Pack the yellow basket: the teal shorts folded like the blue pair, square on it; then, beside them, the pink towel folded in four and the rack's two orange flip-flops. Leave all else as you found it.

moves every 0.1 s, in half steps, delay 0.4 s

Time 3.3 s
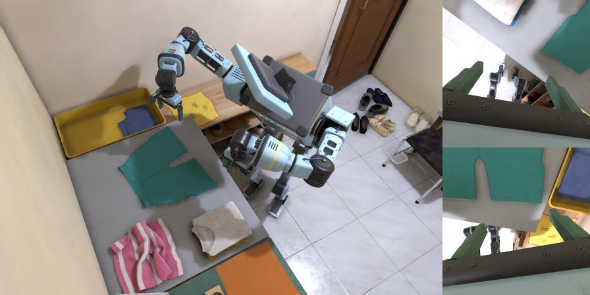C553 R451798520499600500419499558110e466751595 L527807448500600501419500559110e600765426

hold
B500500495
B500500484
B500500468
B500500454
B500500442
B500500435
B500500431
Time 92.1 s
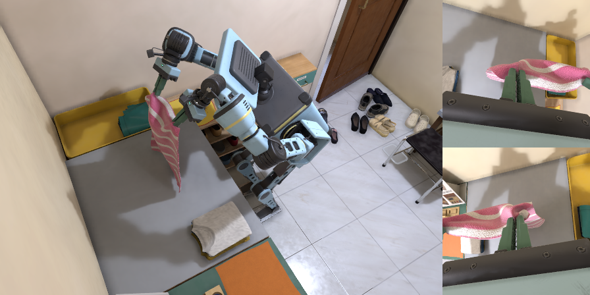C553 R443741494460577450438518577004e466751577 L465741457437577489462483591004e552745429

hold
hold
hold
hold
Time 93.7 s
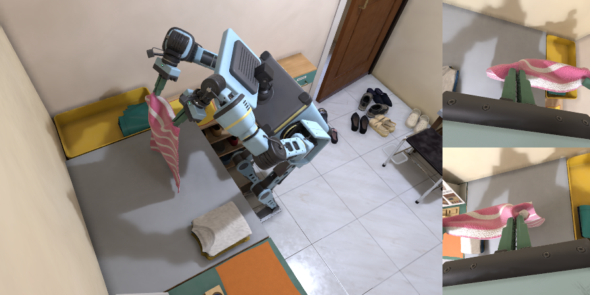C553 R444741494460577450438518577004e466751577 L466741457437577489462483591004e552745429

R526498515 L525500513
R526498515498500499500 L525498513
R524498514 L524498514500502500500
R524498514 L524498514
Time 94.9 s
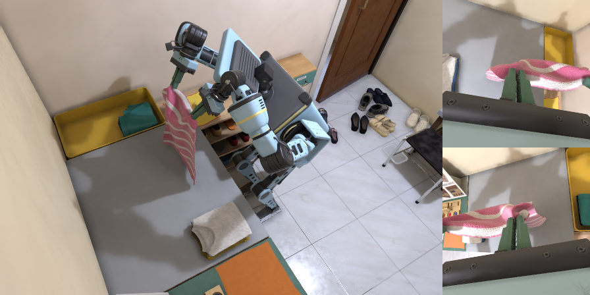C553 R460740504460576449439518577004e465751584 L482740466436576491464481592004e558744425

R498512499 L500512500502502501500
R500512500 L500512500
R498514499 L498514499
R488516494 L486516493
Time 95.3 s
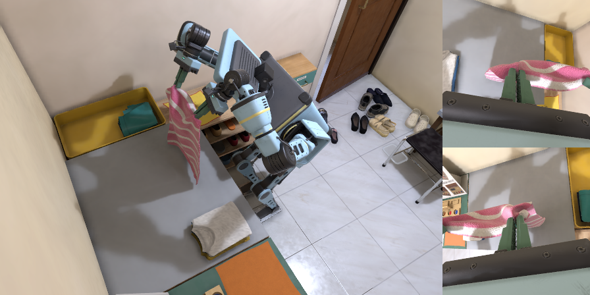C553 R463741505460577449439519577004e465751586 L484741467436577491464481592004e560743424

R476516486 L473518486499500497500
R471518483502502501500 L471518483499498497500
R469520482 L471518483
R471518483 L471518483
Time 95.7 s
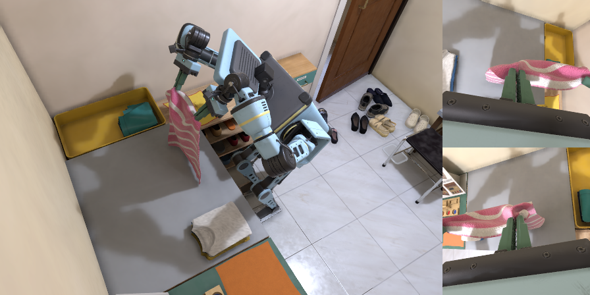C553 R462744505461577449439519577004e464752587 L484744467436576492465481592004e560745422

R471518483501500498500 L471518483500500500500
R471520483 L471520483
R471520483 L471520483
R472520484502500501500 L472520484500498500500
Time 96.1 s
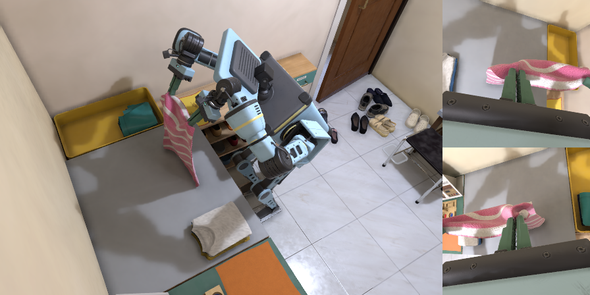C553 R456748502460577451440518578004e463755586 L478748463437577491464481591004e557748422

R472522484 L472522484499498497500
R472524484500502500500 L472524484
R471526485500502500500 L471524485e493508501
R472526484 L471524485500500500500
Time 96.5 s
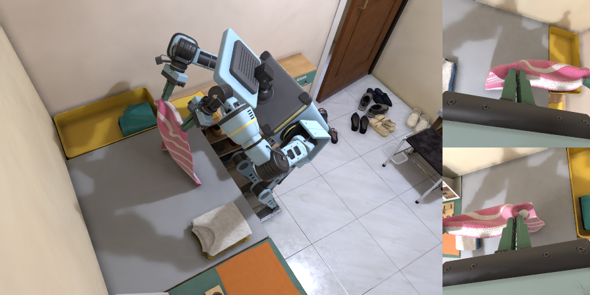C553 R449753498461578451440518578004e461758584 L471753460437577491464482591004e555751421

R472524484502500501500e498506495 L472524484
R472522484 L472524484498498499500
R472524484 L472524484
R471526485500502500500 L472524484
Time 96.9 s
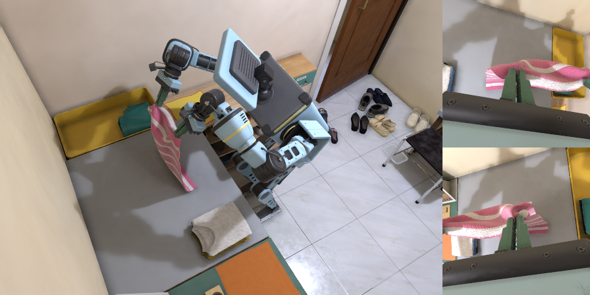C553 R443758494460578452441517579004e460761582 L465758456439578490463483591004e552753422

R471524485503502499500 L472526484500500500500
R472524484 L472524484499500497500
R476524486 L474522485
R484514492 L484514492
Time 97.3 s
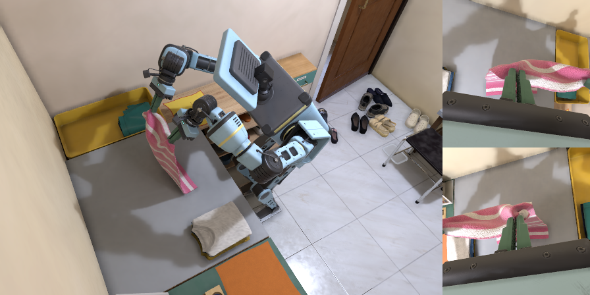C553 R437763491460579453441516579004e460763580 L459763453439579489462484591004e550756422

R495502497
hold
hold
hold
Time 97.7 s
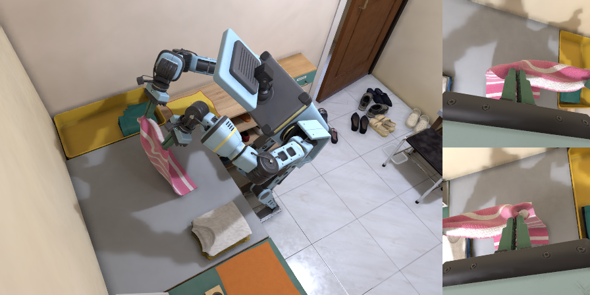C553 R432768488460580455441516579004e459766577 L454768450441580488461484591004e547759423

hold
hold
hold
hold
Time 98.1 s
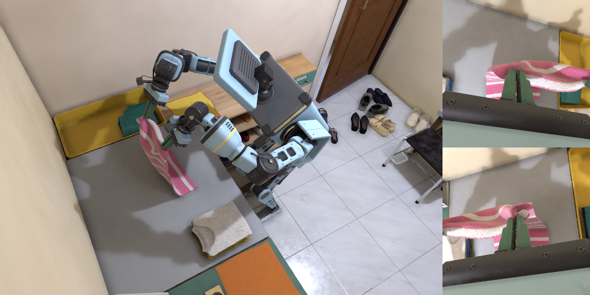C553 R431768487460579455441516579004e459766577 L453769449440579488461484591004e547760423

hold
hold
hold
hold
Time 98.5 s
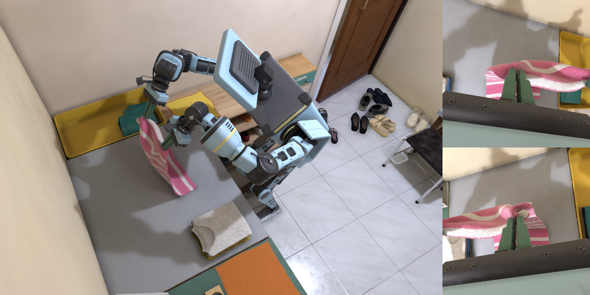C553 R431768487460579455441516579004e459766577 L453769449440579488461484591004e547760423

hold
hold
hold
hold
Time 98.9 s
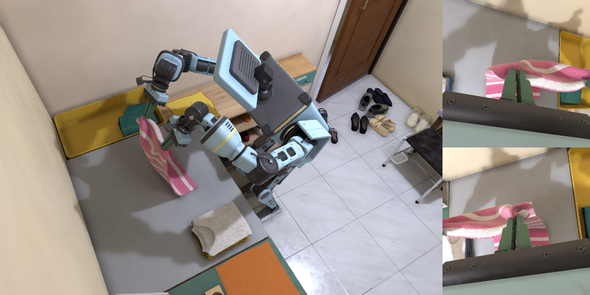C553 R431768487460579455441516579004e459766577 L453769449440579488461484591004e547759423

hold
hold
hold
hold
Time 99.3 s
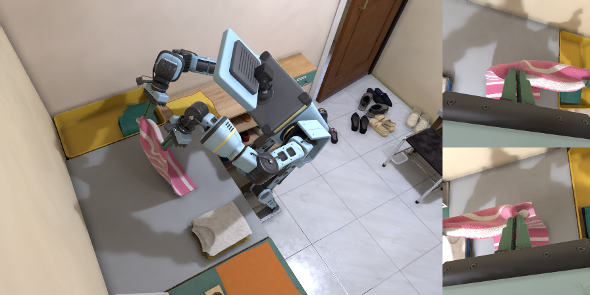C553 R431768487460579455441516579004e459766577 L453769449440579488461484591004e547759423

R489514495502502501500 L488512494500498500500
R478528486 L478526486
R472534484 L472534484498498499500
R474534485 L474532485
R476532486501500503500 L475530487
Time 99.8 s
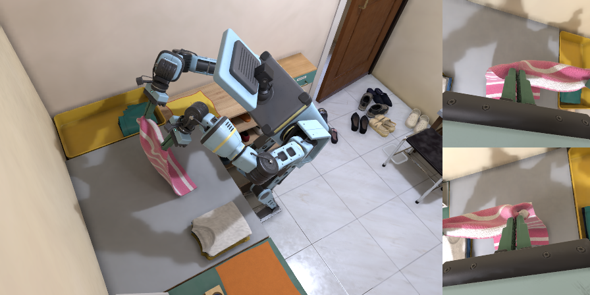C553 R431768487460579455441516579004e459766577 L453769449440579488461484591004e547760423

R476532486 L476532486498500499500e489512504
R474530485502502501500 L474532485e488510505
R473530486 L474532485498498499500e487510507
R473532486502502501500 L474532485
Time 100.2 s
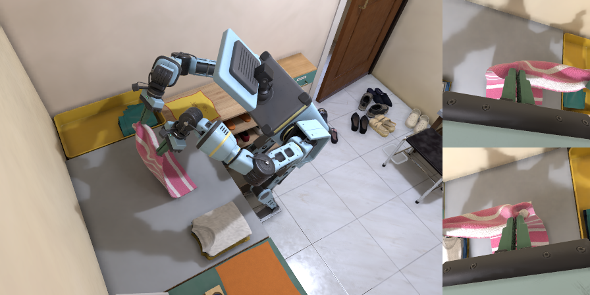C553 R426775484459580456442515580004e458769575 L448775446441580487460485591004e544763423

R476532486 L474530485
R476532486 L476532486
R475534487 L478534486498498499500
R477534488 L477534488
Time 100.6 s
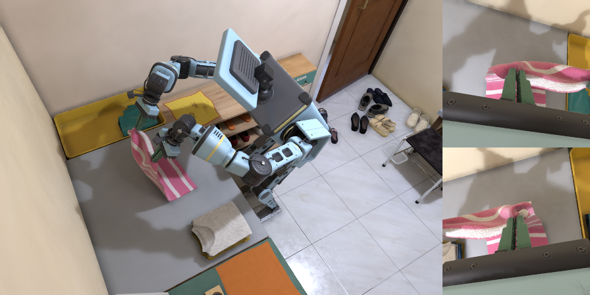C553 R421781482458580457443513581004e458772572 L443781444442580486460486591004e541766425

R478534486502502501500 L477534488
R478534486e502508483 L478534486
R478534486e502508487 L477534484497498501500
R477532488499500502500 L476534486
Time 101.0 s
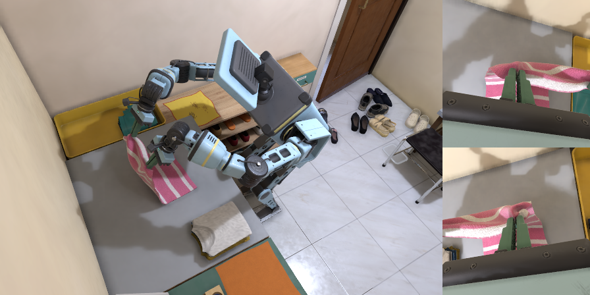C553 R415789478458580458443513581004e458776569 L437789440442580485459487590004e539769426

R479532489 L479530489
R488520492 L488520492
R496506495
hold
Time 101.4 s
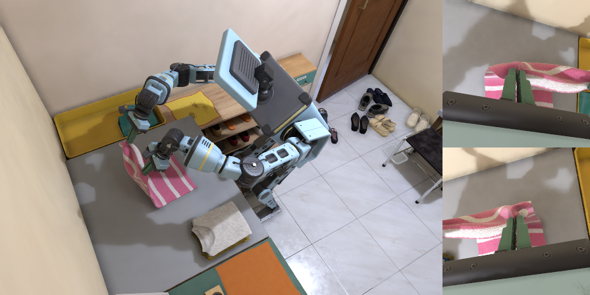C553 R410797475457580459444512582004e458779566 L432797437442580484458488590004e536773428

hold
R499500502
hold
L500500500
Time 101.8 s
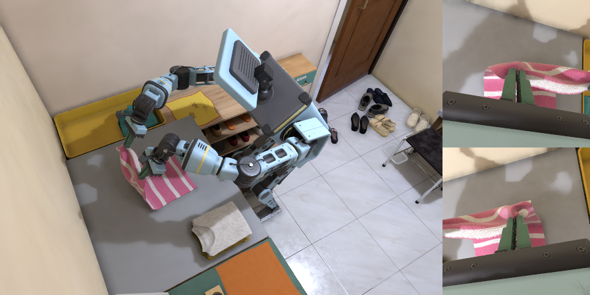C553 R407801473457580458443512582004e458781564 L429801435442580483458488590004e534776429

R499498502502500501500
hold
R500500500
hold
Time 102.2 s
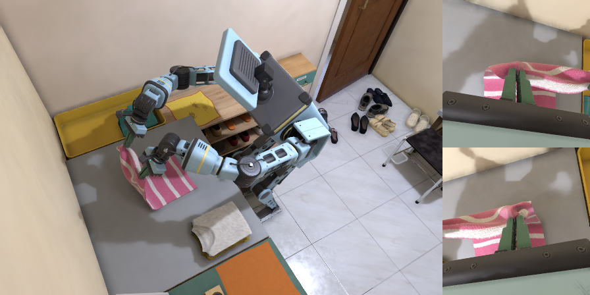C553 R407801473457580458444512582004e458781564 L429801435442580483458488590004e534776429

hold
hold
hold
R515504510501500498500 L513504509501498498500
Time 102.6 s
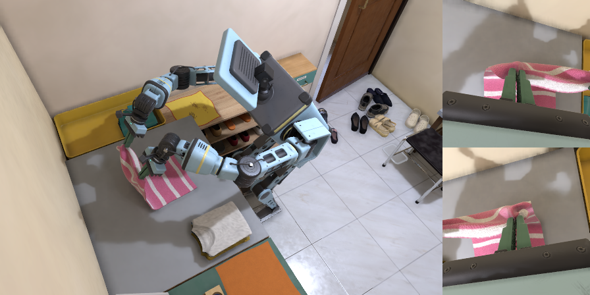C553 R407801474456580459443511582004e458781564 L429801435442580483458488590004e534776429

R529508517504500497500 L529508517500498496500
R533510519504500497500 L537510521501498494500
R533510519505500496500 L537510521503498495500e519494480
R533510519505500496500 L535510520503498495500
R533510519505500496500 L536510518501496494500
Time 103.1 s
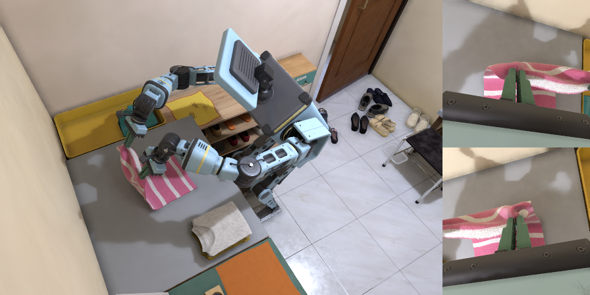C553 R407801474457580459443511582004e458781565 L429801436442580483458488590004e535776429

R531514518505500496500 L533516519501496494500
R528518519505500496500 L528520519501498494500
R528522516505500496500e496502521 L529522517502498492500
R529522517505500494500 L529520517502498492500
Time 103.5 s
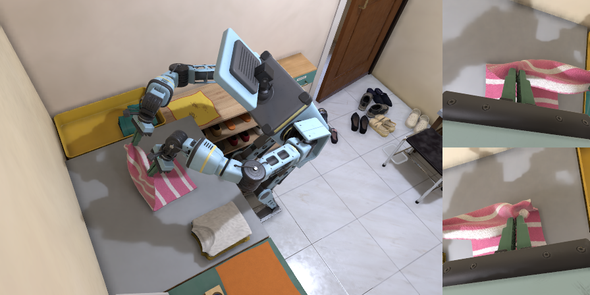C553 R415803479459583462444510582004e456782570 L438803441446582483456489589004e538775424

R529520517507500495500 L531520518502498492500
R528520516507500495500 L530520520504496493500
R528522516505500494500 L529522517504496493500e506502492
R528522519505500494500 L529524517502498492500e505500494
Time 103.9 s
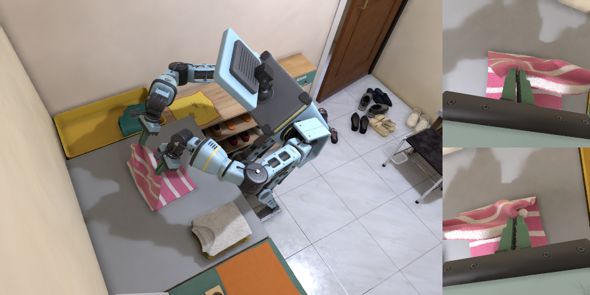C553 R422807482461585464444509582004e455784574 L445807445450585483454491588004e540776422

R528526516505500494500 L528528516502498492500e505506494
R526532515507498495500 L528534516502498492500e503512495
R524534514507498495500 L526534515504498493500e503510495
R524534514505500494500 L525532517504498493500
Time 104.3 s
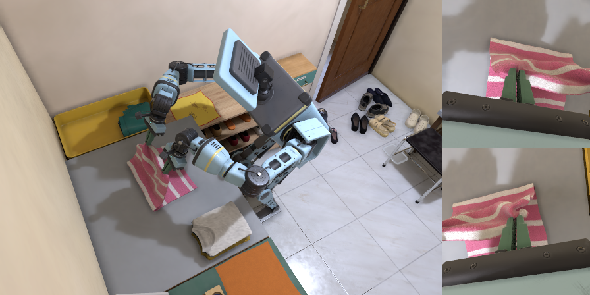C553 R427811486464588467444508583004e455785577 L451811448454587484452491587004e542778420

R526536515505500494500 L527534518504498493500
R524530514505498496500 L526532515502498492500
R513520509504500497500 L516520508501498494500
L505506503
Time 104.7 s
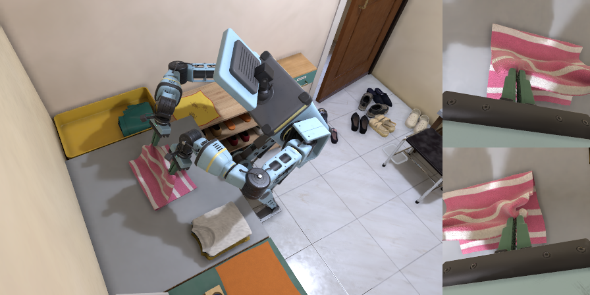C553 R434818490469591471444507583004e454787580 L457818452460590484450493586004e543779418

R500500500
hold
hold
R509512505504500497500 L506512505502498496500
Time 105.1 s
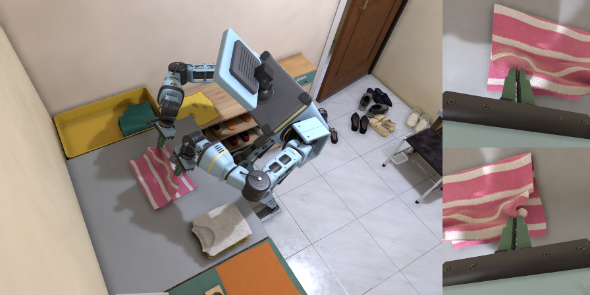C553 R438825492472592474444506583004e454791582 L462825455465592486448494585004e544782417

R515524510507500495500 L515524510502498492500
R517530511507500495500 L519530512502500492500
R519530512507502495500 L517530511503500490500
R519530512508502493500 L518530509503498490500
R517528511508500493500 L517528511503498490500
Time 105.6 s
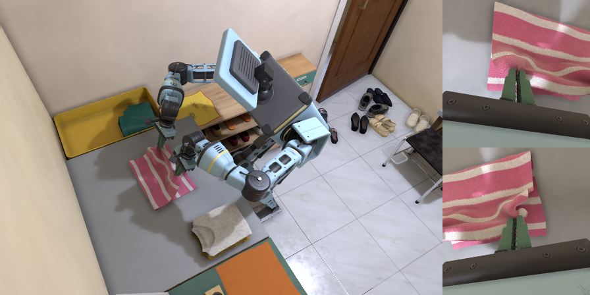C553 R439825493472593475444506583004e454791581 L463825455465593486448494585004e543782417

R515526510508500493500 L517528511503498490500
R515526510508502493500 L515526510504500488500
R513526509508502493500 L513526509504500488500
R513526509508500493500 L512526506503498490500
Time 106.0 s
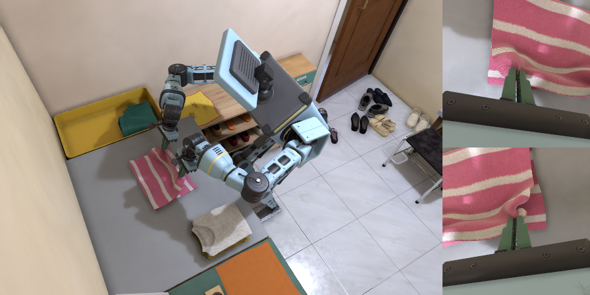C553 R443832495477595481445504583004e454794581 L467832458472595488447496585004e543785418

R513526509510500494500e501504494 L512526506503498490500e496506503
R514526507510500494500e501502494 L513526509504500488500
R511522505507500490500 L512524508504500488500
R508522506507500490500 L509522505505500489500
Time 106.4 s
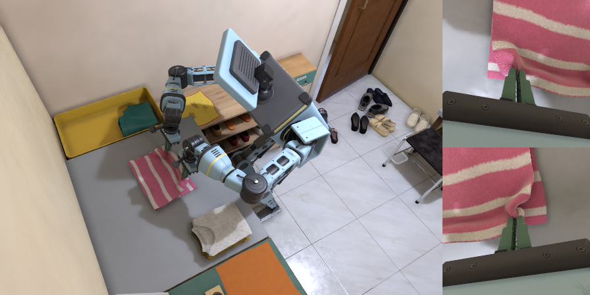C553 R446838497482597486446502584004e454796581 L470838460480598490446498584004e542788418

R509522505507500490500 L507522504507500490500
R507520504506500492500 L507520504506500492500
R505514503 L505512503
R503510504502500496500
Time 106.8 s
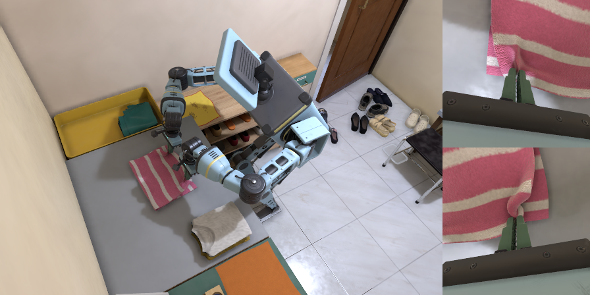C553 R449843499488599492446500584004e454798579 L473843462488599492446500584004e541790419

hold
hold
hold
R498508504502500501510 L501500498500500500510
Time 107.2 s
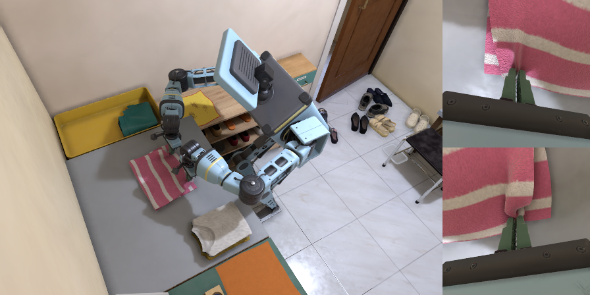C553 R451846500493600496446500584004e455799578 L475847463494600496446500584004e541793419

R496508507 L503502495
R495508509 L504502493
R495504506501500498508 L503500495501500498508
R495502506 L503500495
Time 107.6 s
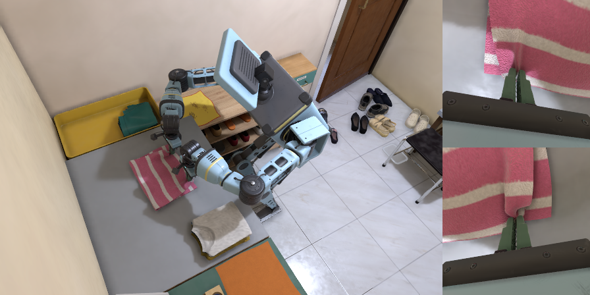C553 R451846500494600496446500584004e455799578 L475847463494600496446500584004e541793419

R495502506500502500508 L504502493500500500508
R496502507 L504502493
R497502505500500500507 L503500495500500500507
R496502507 L504500493
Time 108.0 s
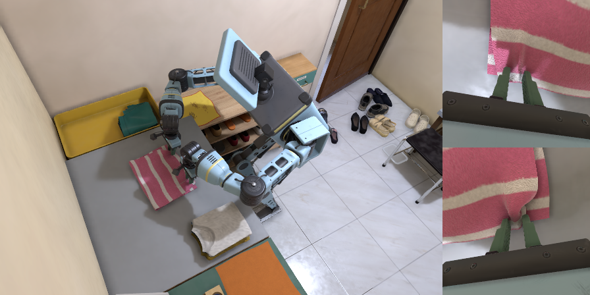C553 R450847501494600497446500584022e455800579 L475847461494600497446500584022e541793418

R495502506500500500508 L504500493500500500508
R495502506 L504502493
R497502505 L505502496
R498500504
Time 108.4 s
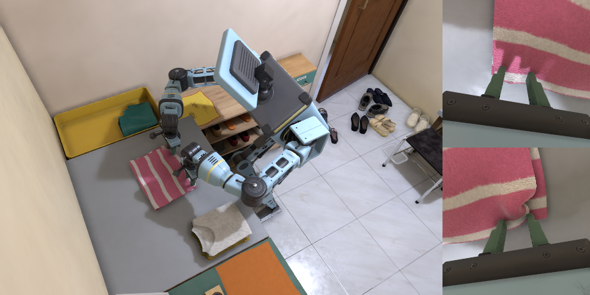C553 R449848503494600496446500584037e454800581 L476848460494600497446500584037e542793417

hold
hold
hold
R499482502500500500503 L501482498500500500503
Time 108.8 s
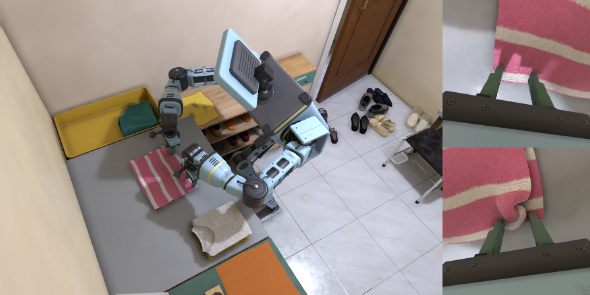C553 R448848504494600496446500584045e454800582 L477848459494600497446499584045e544793416

R498464504500500500505 L501462498500500500504
R499456502 L501454498
R500456500 L501456498498500499503
R499456502 L501458498e498468504
R497460501 L501460498e502472501
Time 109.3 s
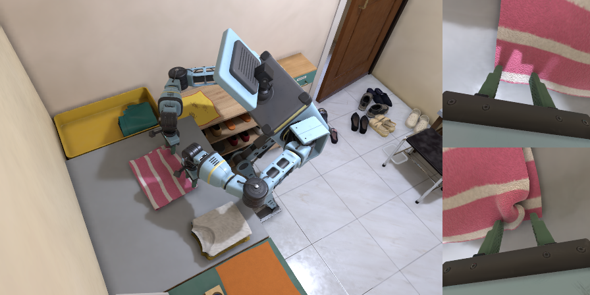C553 R448845504494600496446500584050e454800582 L477845459494600497446499584049e544793416

R499474502 L500474500
R500492500500500500503
hold
R500502500
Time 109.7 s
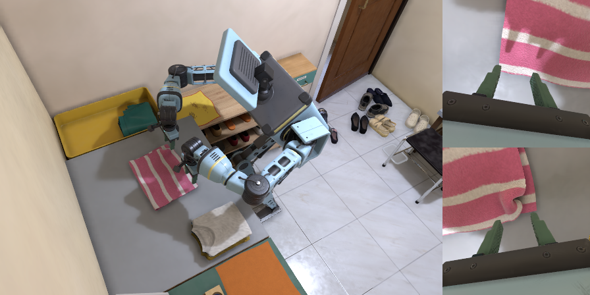C553 R448835505494600496446500584050e454795582 L477836458494600496446500584052e544787416

hold
hold
hold
B504500496
B515502486
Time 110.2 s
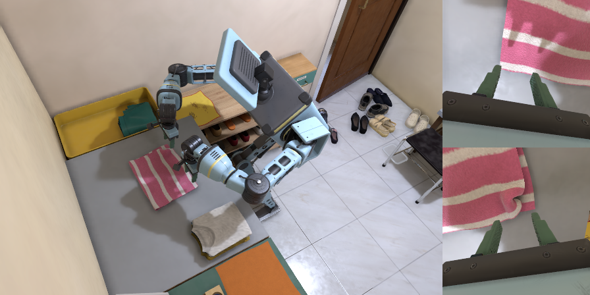C553 R448833505494600496446500584053e454794582 L477833458494600496446500584052e544786417

B529504471
B543506458
B552507450
B555507447
L500500500 B552506450
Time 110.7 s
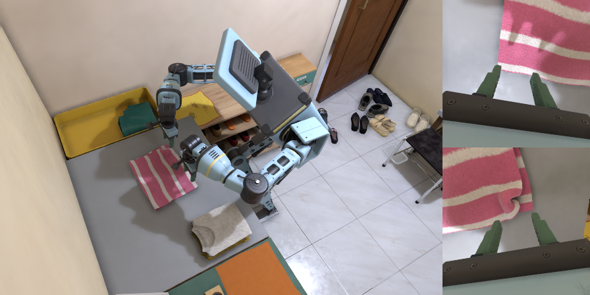C553 R446833506494600496448500585053e453794583 L475833459494600496448500585052e540786416

B545506457
B532505469
B516502484
hold
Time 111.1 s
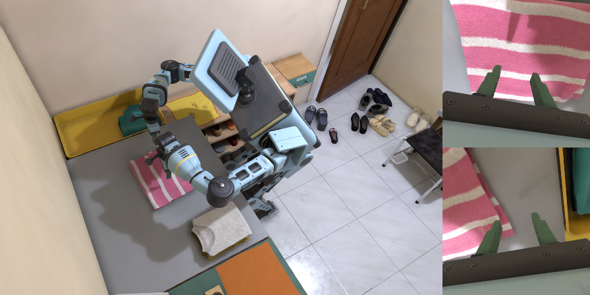C553 R424834514494600497460500592053e442794589 L445834463494600497460500592052e505786412

hold
hold
hold
hold
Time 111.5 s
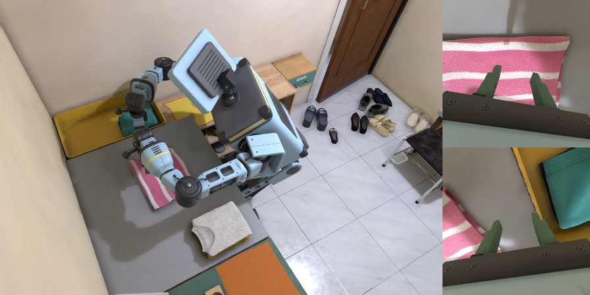C553 R409834521494600498470500595053e435794594 L425834468494600498469500595052e480786412

hold
R503500499 L500500500500502500500
R509500496 L500498496500514500500
R517498493 L500496491500526500500
